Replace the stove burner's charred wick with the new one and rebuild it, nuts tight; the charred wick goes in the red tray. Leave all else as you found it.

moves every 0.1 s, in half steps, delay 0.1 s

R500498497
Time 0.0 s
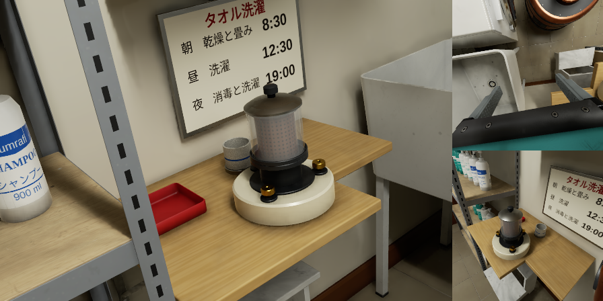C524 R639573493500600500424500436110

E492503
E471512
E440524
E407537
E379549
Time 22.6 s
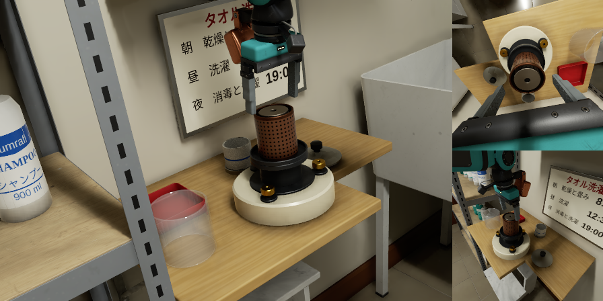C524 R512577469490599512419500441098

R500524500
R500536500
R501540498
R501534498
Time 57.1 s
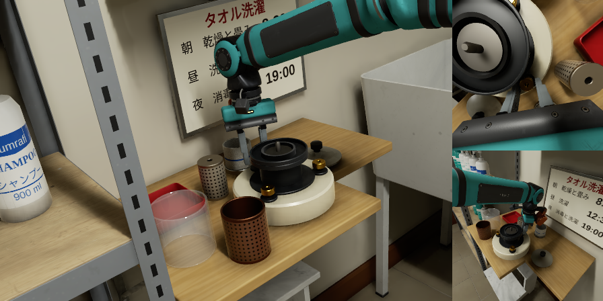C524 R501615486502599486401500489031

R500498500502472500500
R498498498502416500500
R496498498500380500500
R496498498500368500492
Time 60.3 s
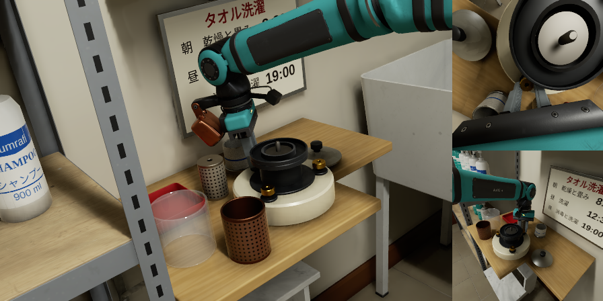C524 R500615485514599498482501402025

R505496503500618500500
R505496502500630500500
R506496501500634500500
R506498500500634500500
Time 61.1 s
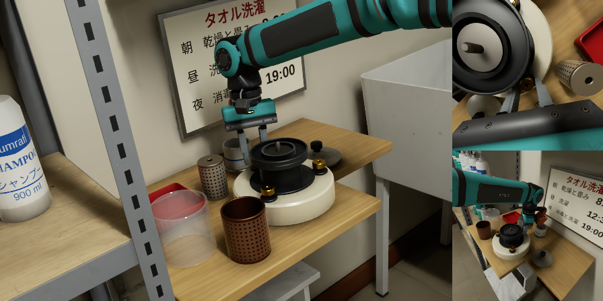C524 R501615486500599486400500498031

R500498500500470500500
R498498500502416500500
R496498498502382500500
R496498498500368500500
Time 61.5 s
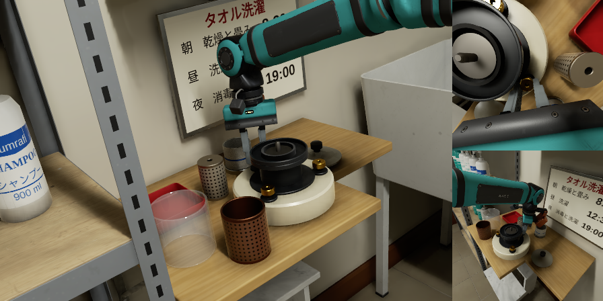C524 R501615486501599486400500497023

R497498497500364500492
R497498497500364500500
R498498496499364502500
R499498496499372501500
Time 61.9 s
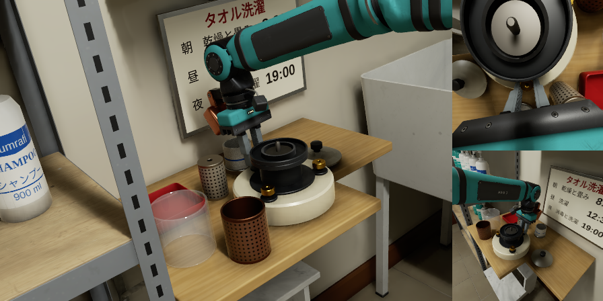C524 R500615486510599490425501434023

R498498497498410501500
R499498498500462500510
R500498500500530500508
R500498502500584502500
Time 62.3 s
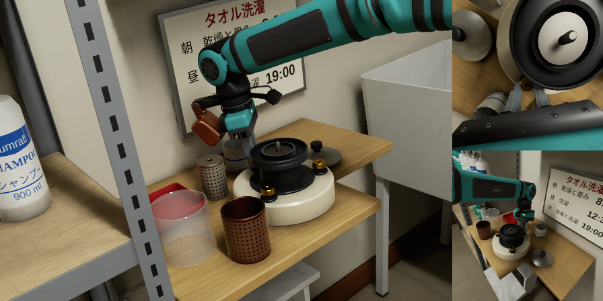C524 R500615485514599498483501401024

R505498503498618502500
R505496502498630501500
R506496501500634500500
R506496500500634500500
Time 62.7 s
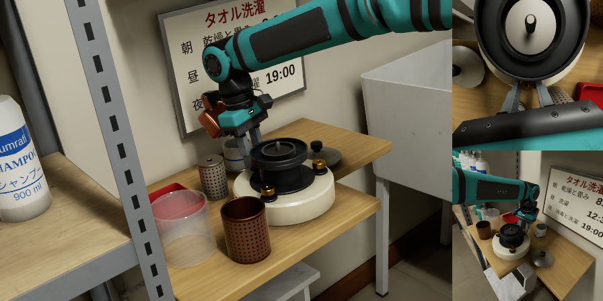C524 R500615486510599491431500427031

R507496500500634500500
R507496499500626500500
R502498498500590500500
R502498498
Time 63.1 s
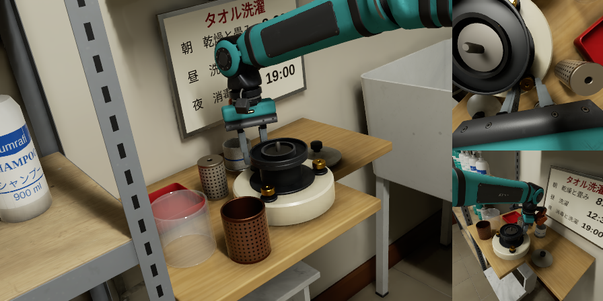C524 R501615486500599486400500498031

hold
hold
hold
R500496500500456500485
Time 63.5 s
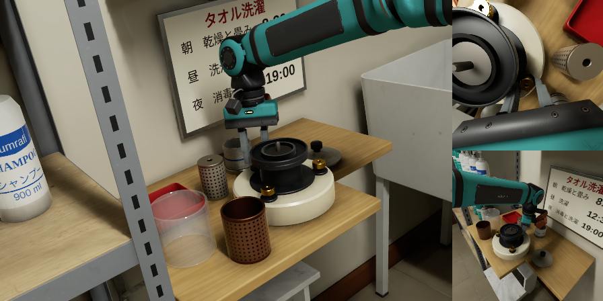C524 R501615486498599486402500518031

R498498498500410500500
R496498499500378500500
R496498498500368500500
R497498497500366500500
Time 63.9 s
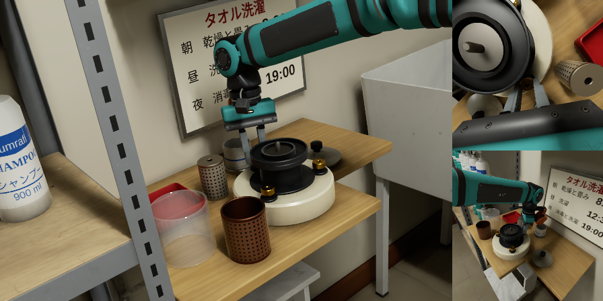C524 R501615486504599487402501478024

R498498495500366500492
R499498494499366502500
R500498494499374501490
R500496496500410500500
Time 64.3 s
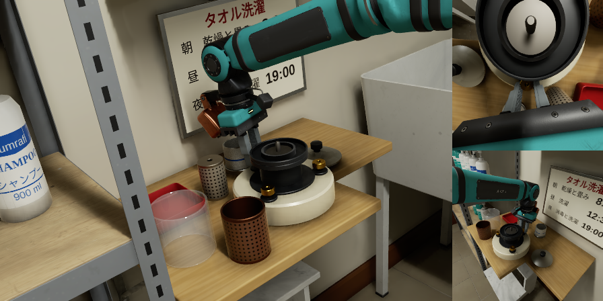C524 R500615486512599493448500415023

R499492498
hold
hold
hold
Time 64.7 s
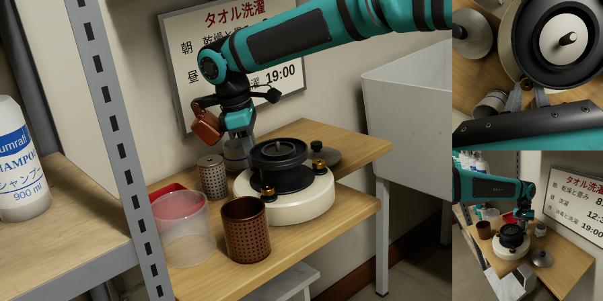C524 R500614485514599498485501401023

hold
R502482498
R497470494
R487468482500506500500
R472476466498512500500
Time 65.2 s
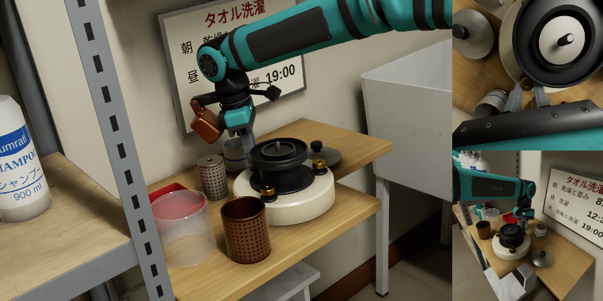C524 R500613485514599498485500401023

R462492453500518500500
R458504451500520500500
R467520460500516500500
R479532472498510500500
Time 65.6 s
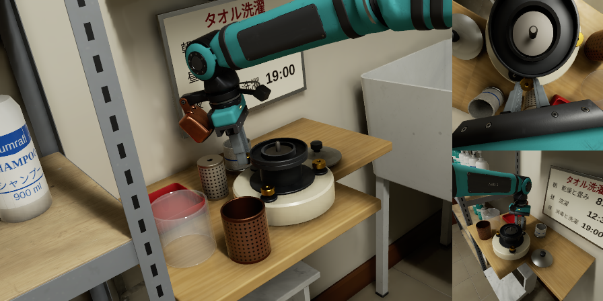C524 R494610479514599497476501403023

R490534486
R496528495
R499516498
R502506499501500502517
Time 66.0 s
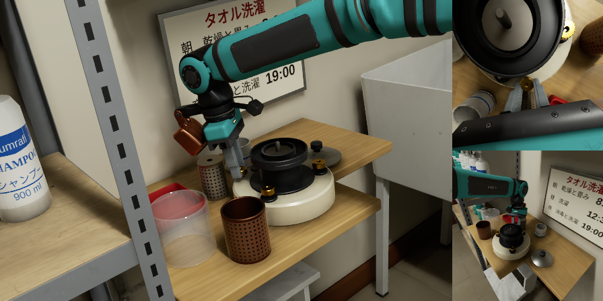C524 R491616475514599496472500404023

hold
hold
hold
hold
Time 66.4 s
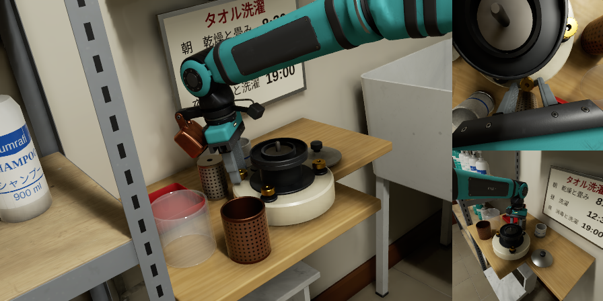C524 R491617475513599496472500404040

hold
R502482499
R502462499
R506432498502502499500
R512412497501504502500
R525404495501508504500
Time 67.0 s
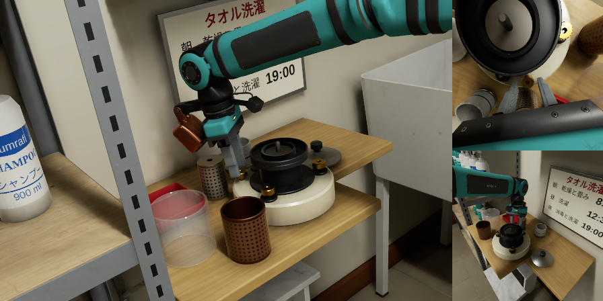C524 R491612475513599496472500404040

R546408492502512508500
R572424488506518511500
R596442484507524515491
R610462481509530518500
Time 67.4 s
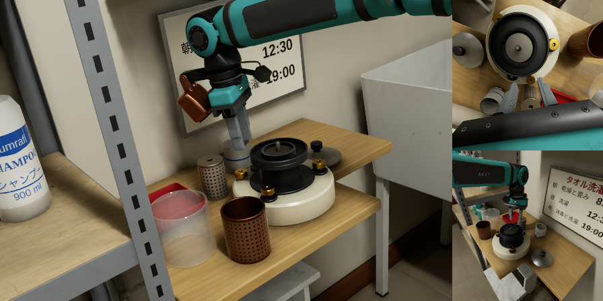C524 R497597474509600497465500406040

R616478482508532520500
R618494482509532520500
R616506484511532517500
R606516483511528514500
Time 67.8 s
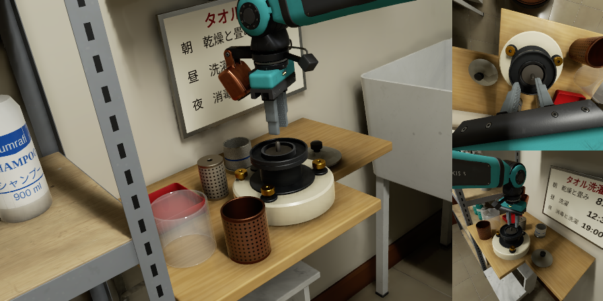C524 R517592471497600501449500414031

R591522485511524512500
R565528490507516510500
R539528495504510505500
R517520496
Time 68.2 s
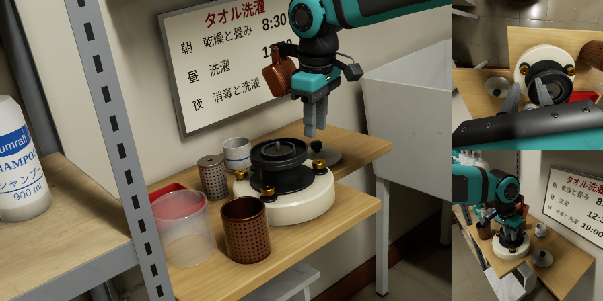C524 R533596469490599508437500423031

hold
R503500497
hold
hold
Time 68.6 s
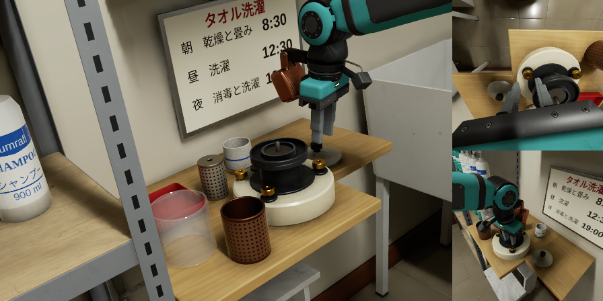C524 R535599469489599509435500424031

R500514500
R497532500
R494552502
R493562504
R494560505
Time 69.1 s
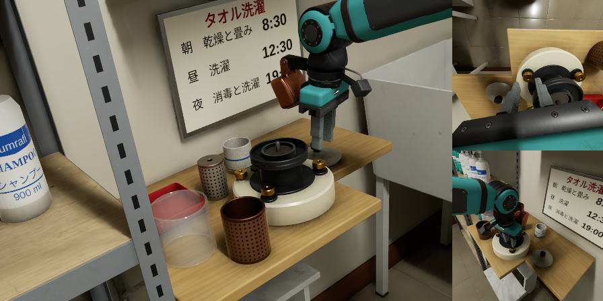C524 R535602469489599509435500424031

R495552504
R497538503
R498528501
R500516500
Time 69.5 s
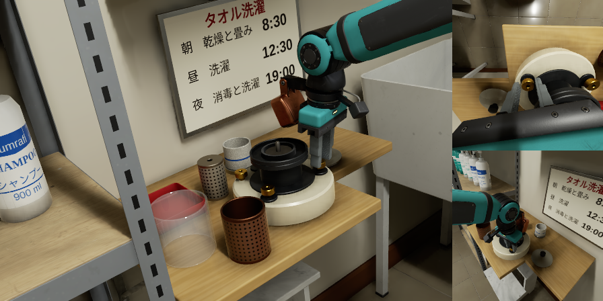C524 R533613470490599509435500424031

hold
hold
R502498499503500500482
hold
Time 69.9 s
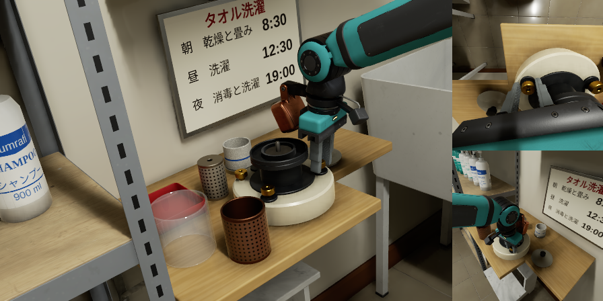C524 R533615470489599509435500424031

hold
R500498497500500500500
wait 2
R502498499500460500500
R501498502500420500500
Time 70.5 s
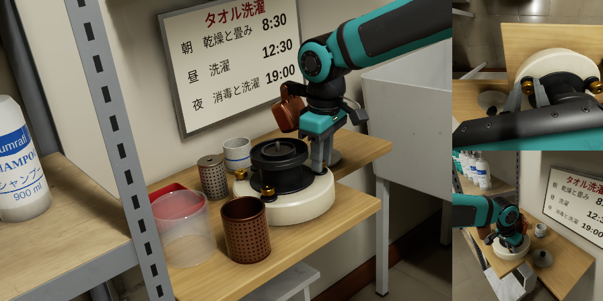C524 R533615470489599510435500424024

R502498503500390500500
R500498504500380500500
R499498503500376500500
R498498502500374500500
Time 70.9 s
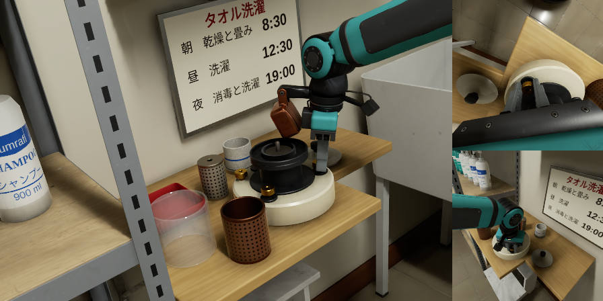C524 R534615471486599502484500401023

R498498502500372500500
R498498502500370500500
R497498501500392500500
R498498499500432500500
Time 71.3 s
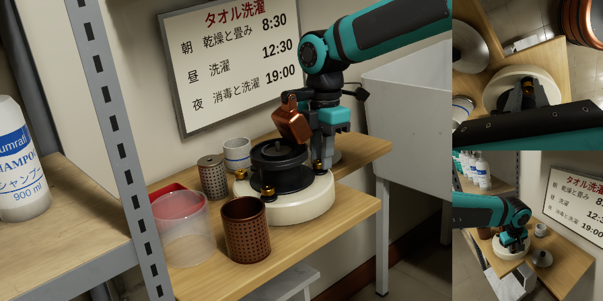C524 R533615471488599492557500418023

R500498497500494500510
R500498494500558500508
R500498494500602500500
R503498494500622500500
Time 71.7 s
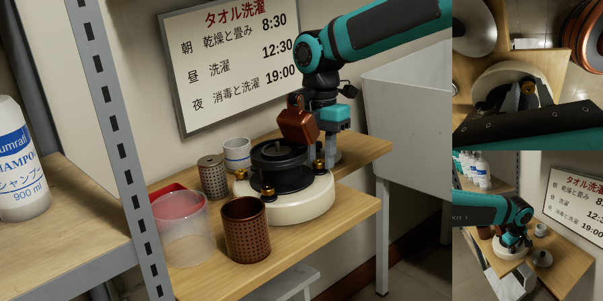C524 R533615472491599490573500432033

R502498497502626501500
R502498494502626501500
R501498494500624502500
R500496494500622502500
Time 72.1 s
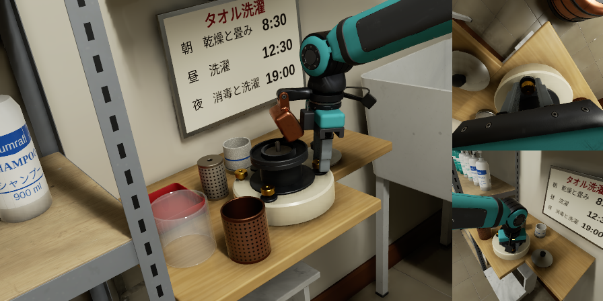C524 R533616471487599500502500400031

R499496496500614500500
R499498496502582499500
R499498498502536499485
R502498499500474500500
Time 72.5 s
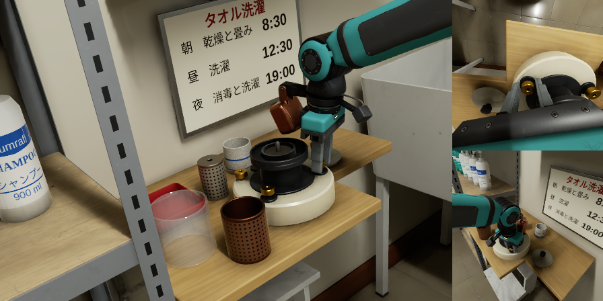C524 R533615470489599508440500420031

R503498500500424500500
R504498502500392500500
R502498503500382500500
R501498504500378500492
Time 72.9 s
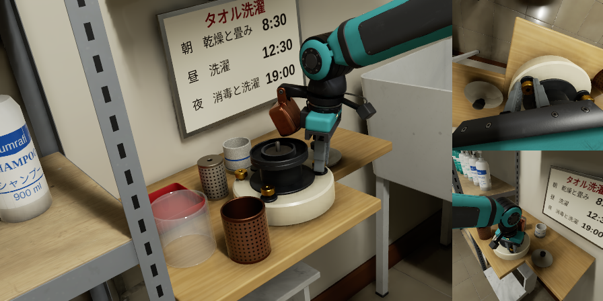C524 R533615470487599505467500406023

R500498502500376500500
R500498502500372500500
R500498502500370500500
R499498502500390500500
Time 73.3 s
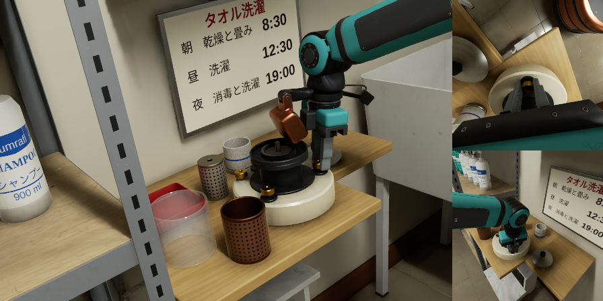C524 R533615471487599496530500405023

R500498500499432502500
R501498499499494501510
R503498497500558500508
R502498496500604500500
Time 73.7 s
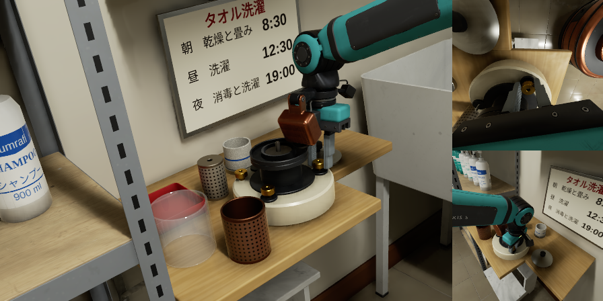C524 R533615471491599490576500435033

R503498494500624500500
R502496494500626500500
R502496494500624500500
R501498496500624500500
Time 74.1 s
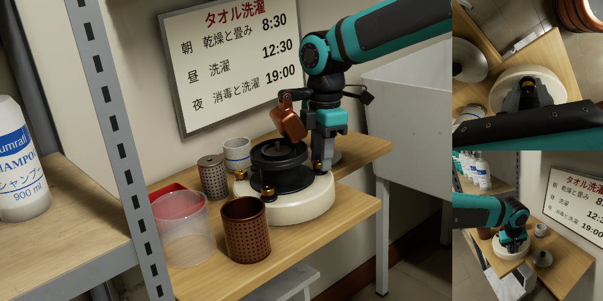C524 R533615471487599497520500402031

R500498496502622502500
R499498494502616502500
R498498494503582501500
R499496498500536500485
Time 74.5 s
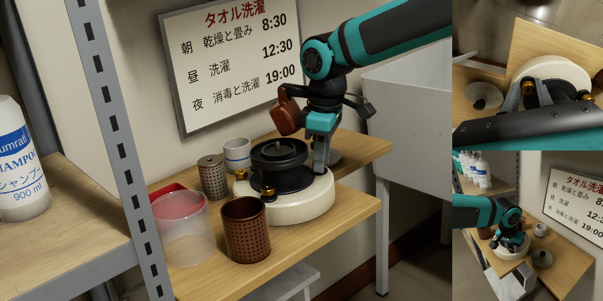C524 R533615470488599507450500413031

R501496502500474500500
R501496502500424500500
R502496503500392500500
R502496503500380500492
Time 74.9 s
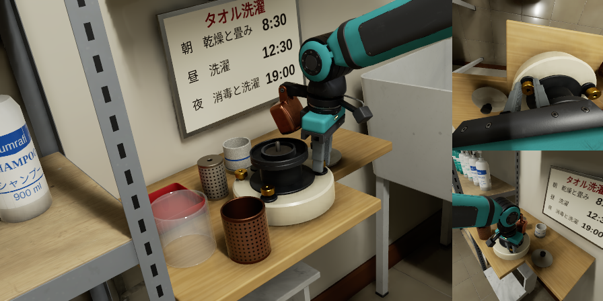C524 R533615470488599507450500413023

R501496504500374500500
R500496502500372500500
R500496502500370500500
R498498502500368500500
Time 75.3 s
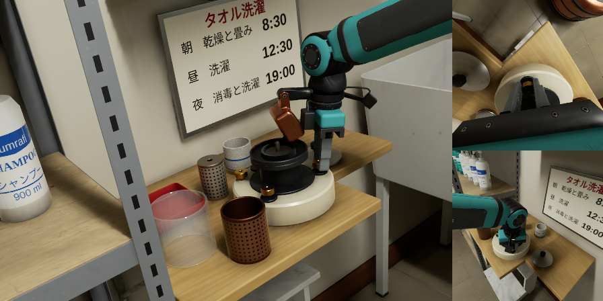C524 R533615471486599497521500402023

R499498502500390500500
R499498502500432500500
R500498500500494500510
R500496497500558500508
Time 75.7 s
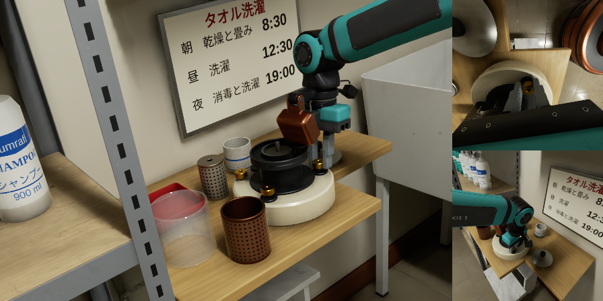C524 R533615471491599490576500435023

R502496496500602500500
R503498494500622500500
R503498495500626500500
R502498494502626501500
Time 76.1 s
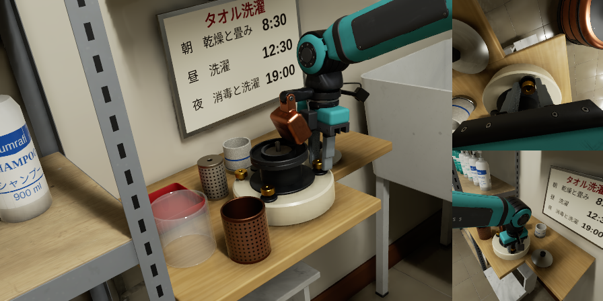C524 R533615471487599495539500408031

R501498494502624500500
R500496494502622502500
R499496494500614502500
R499498496501582502500
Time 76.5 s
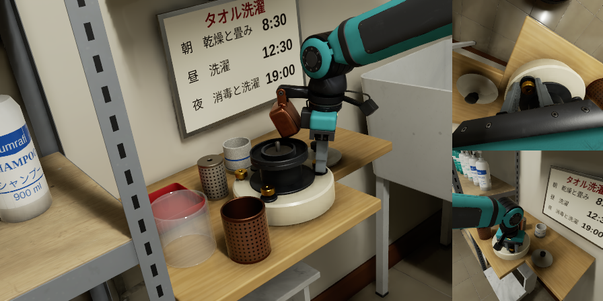C524 R533615470487599505466500406031

R501498497500536500485
R503498500500474500500
R503498500500424500500
R502498503500392500500
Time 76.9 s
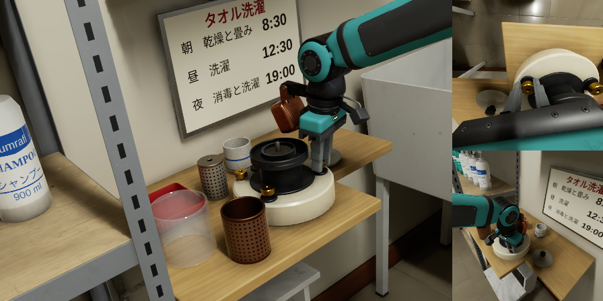C524 R533615470489599509440500420023

R502498503500382500492
R501498504500376500500
R501498504500374500500
R500498502500372500500
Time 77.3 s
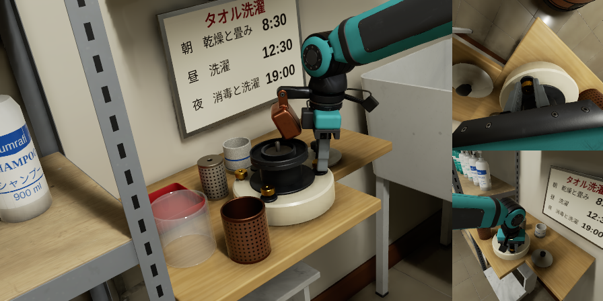C524 R533615471486599500502500400023

R500498502500370500500
R499498502500392500500
R499498502500432500500
R500498500500494500510
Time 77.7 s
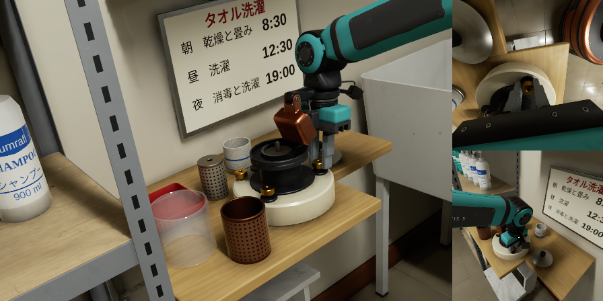C524 R533615471490599490569500428023

R502498499500558500508
R502498496500602500500
R503498494500622500500
R502496494502626501500
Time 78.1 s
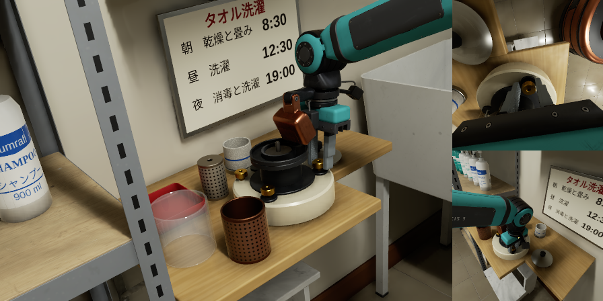C524 R533615472489599491562500422031

R502496494502626501500
R501498494500624500500
R500498494500622500500
R501498494500614500500
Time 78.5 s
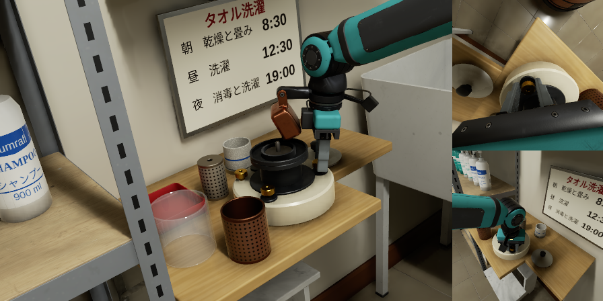C524 R533615471486599502483500401031

R501498496503582501500
hold
hold
R500496500500502500500
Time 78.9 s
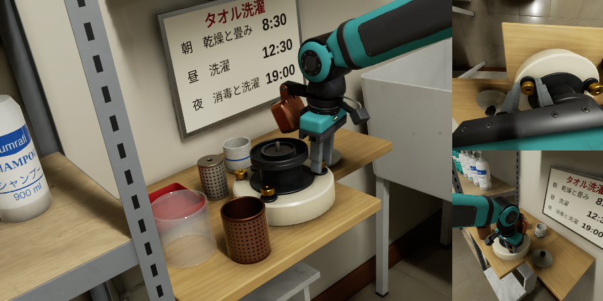C524 R533615470489599509436500423031

hold
hold
R502498499500460500485
R503498500500420500500
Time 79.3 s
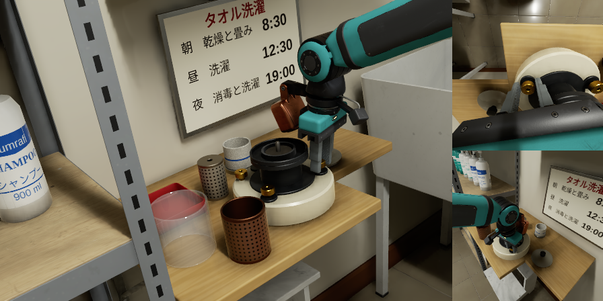C524 R533615470489599509435500424031

R502498503500390500500
R502498503500380500500
R501498504500376500492
R501498504500374500500
